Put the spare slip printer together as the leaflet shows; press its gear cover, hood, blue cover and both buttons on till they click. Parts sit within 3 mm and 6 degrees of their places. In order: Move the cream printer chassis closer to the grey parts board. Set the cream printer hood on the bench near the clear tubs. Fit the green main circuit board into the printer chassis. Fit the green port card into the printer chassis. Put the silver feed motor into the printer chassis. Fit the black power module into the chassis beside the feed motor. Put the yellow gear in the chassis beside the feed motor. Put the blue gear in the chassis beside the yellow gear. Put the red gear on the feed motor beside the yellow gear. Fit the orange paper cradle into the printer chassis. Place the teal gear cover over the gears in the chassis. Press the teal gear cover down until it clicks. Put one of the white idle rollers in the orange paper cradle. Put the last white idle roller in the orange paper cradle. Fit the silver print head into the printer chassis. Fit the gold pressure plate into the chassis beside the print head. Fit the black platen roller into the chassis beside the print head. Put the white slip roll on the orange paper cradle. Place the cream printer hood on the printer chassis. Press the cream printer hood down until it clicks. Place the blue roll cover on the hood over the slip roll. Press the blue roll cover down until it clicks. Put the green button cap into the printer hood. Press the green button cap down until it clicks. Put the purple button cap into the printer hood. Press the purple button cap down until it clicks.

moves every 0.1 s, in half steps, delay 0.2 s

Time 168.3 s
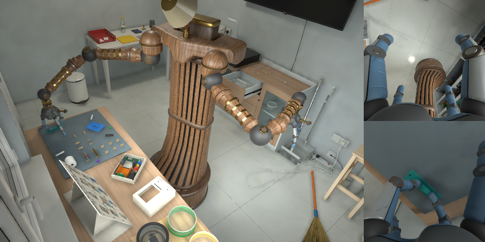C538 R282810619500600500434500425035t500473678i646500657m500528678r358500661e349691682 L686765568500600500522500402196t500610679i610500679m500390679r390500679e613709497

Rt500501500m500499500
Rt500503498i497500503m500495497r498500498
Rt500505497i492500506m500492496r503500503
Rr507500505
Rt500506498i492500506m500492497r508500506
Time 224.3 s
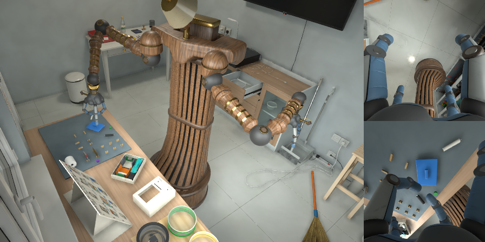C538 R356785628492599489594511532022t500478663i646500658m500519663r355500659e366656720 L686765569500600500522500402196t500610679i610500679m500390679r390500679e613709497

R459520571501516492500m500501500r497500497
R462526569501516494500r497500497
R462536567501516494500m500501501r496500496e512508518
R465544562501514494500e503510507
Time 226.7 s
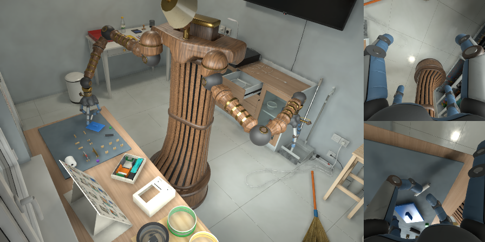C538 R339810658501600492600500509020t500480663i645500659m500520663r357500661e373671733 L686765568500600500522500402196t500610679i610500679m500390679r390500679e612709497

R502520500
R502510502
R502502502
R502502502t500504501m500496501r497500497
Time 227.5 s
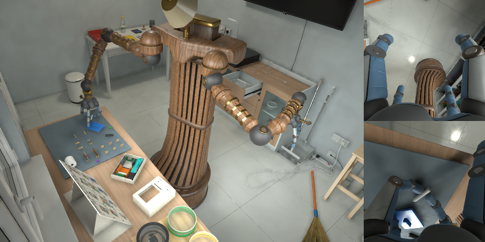C538 R339815658501600492600500509013t500484663i645500659m500517663r358500661e372674732 L686765568500600500522500402196t500610679i610500679m500390679r390500679e612709497

Rt500499500m500499500
Rt500501498i499500500m500497497r498500498
Ri495500504m500496496r502500502
Rt500503498i493500506m500496497r505500504
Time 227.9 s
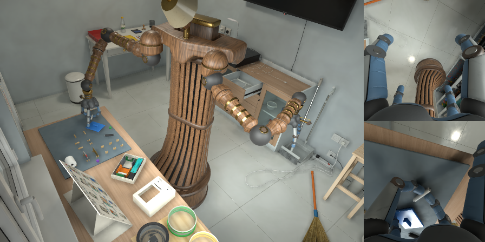C538 R339815658501600492600500509007t500487663i645500659m500514663r358500661e372674732 L686765568500600500522500402196t500610679i610500679m500390679r390500679e612709497

Ri495500504r507500505
R502498502i496500503r508500506
R502494502
R500486502i495500503r508500506
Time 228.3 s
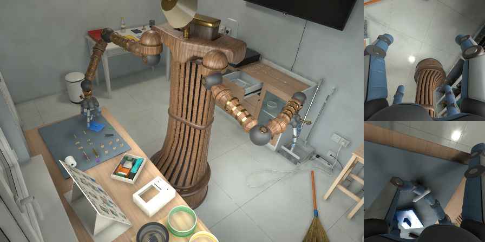C538 R339816658501600492600500509007t500487662i637500665m500513662r359500662e372674732 L686765568500600500522500402196t500610679i610500679m500390679r390500679e612709497

R500480502r508500506
R502480502i496500503r508500505
R502482500i493500504
R502486500i494500503r504500502
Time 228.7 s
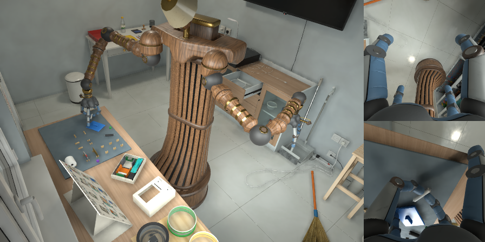C538 R339813658501600492600500509007t500487662i632500668m500513662r367500668e372672732 L686765568500600500522500402196t500610679i610500679m500390679r390500679e612709497

Ri498500501r505500503
Ri496500502r505500503
R500500502
hold
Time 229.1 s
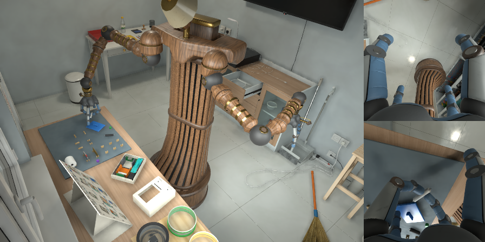C538 R339810658501600492600500509007t500487662i627500671m500513662r374500672e373670733 L686765568500600500522500402196t500610679i610500679m500390679r390500679e612709497

R500494502i497500501r502500501
R502486502
R504478499
R505468493500498500500
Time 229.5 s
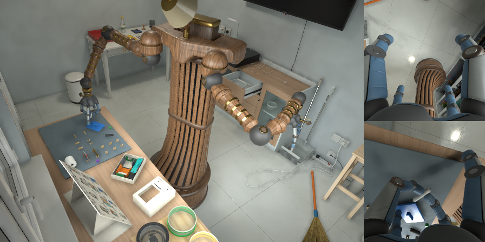C538 R339810658501600492600500509007t500487662i622500674m500513662r377500674e373670733 L686765568500600500522500402196t500610679i610500679m500390679r390500679e612709497

R510462485500494500500
R518462474500492502500e498468488
R528468462498490502500e491472478
R534476448498488502500e485484476
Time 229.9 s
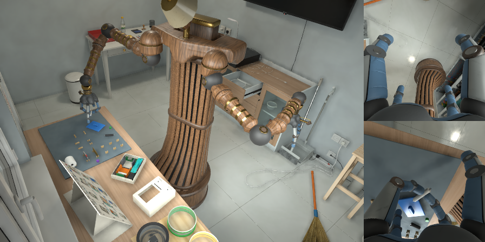C538 R340804656501600493599500511007t500487662i621500674m500513662r378500674e373665733 L686765568500600500522500402196t500610679i610500679m500390679r390500679e612709497

R537484443500486502500
R541492441500484502500
R541496441498484502500
R541498441498484500500
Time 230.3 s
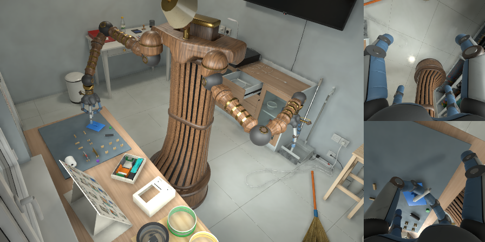C538 R347798645499600492598502520007t500487662i621500674m500513662r378500674e370661727 L686765568500600500522500402196t500610679i610500679m500390679r390500679e612709497

R541500439498484500500
R541500439498484502500e470510453
R541500441498484502500
R541498439498484502500
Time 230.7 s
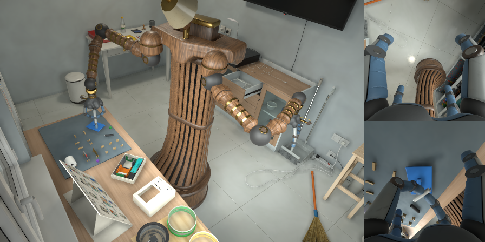C538 R356798631500600491595503532007t500487662i621500674m500513662r378500674e364664719 L686765568500600500522500402196t500610679i610500679m500390679r390500679e613709497

R539498439498484502500
R539500441498484502500
R541500441498484502500
R541498441498484502500
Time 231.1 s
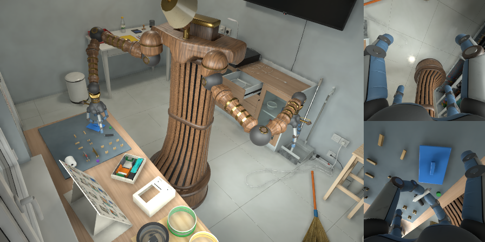C538 R365798617499599490590505544007t500487662i621500674m500513662r378500674e358667709 L686765568500600500522500402196t500610679i610500679m500390679r390500679e613709497

R539498441497484504500
R539500441497484504500
R541500439498484502500
R541498441498484502500
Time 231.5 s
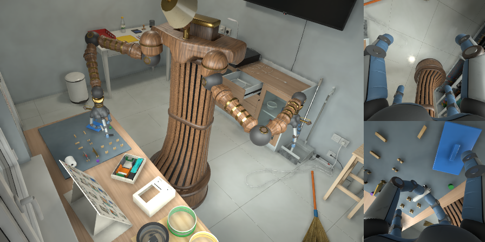C538 R373798604498599489583507555007t500487662i621500674m500513662r378500674e353671696 L686765568500600500522500402196t500610679i610500679m500390679r390500679e613709497

R539498441498484502500e484508427
R539498441498484502500e489512424
R539500441498484502500e490514428
R541500441498484500500e492514430
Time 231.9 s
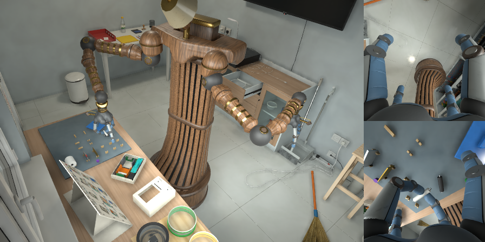C538 R383798588498599487575510566007t500487662i621500674m500513662r378500674e348675676 L686765568500600500522500402196t500610679i610500679m500390679r390500679e613709497

R539498441498484500500
R539500441496484501500
R539498441496484501500
R539498441498484502500
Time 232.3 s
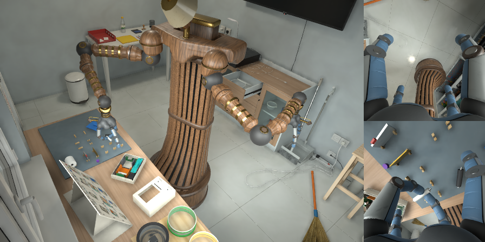C538 R392798574499599486566511575007t500487662i621500674m500513662r378500674e347678660 L686765568500600500522500402196t500610679i610500679m500390679r390500679e613708497

R539498441498486502500
R539498441496486501500
R541498441496484501500
R539498441496484501500
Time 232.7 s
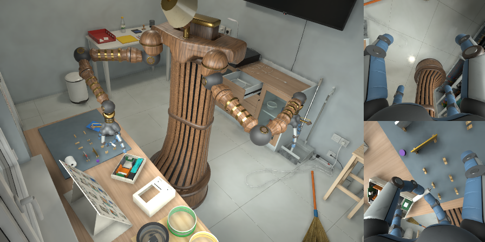C538 R400798561500599485558513581007t500487662i621500674m500513662r378500674e347680648 L686765568500600500522500402196t500610679i610500679m500390679r390500679e613708497

R539498441496484499500
R539498441496484499500
R539498443498484502500e520502432
R539500443498484502500e524504431
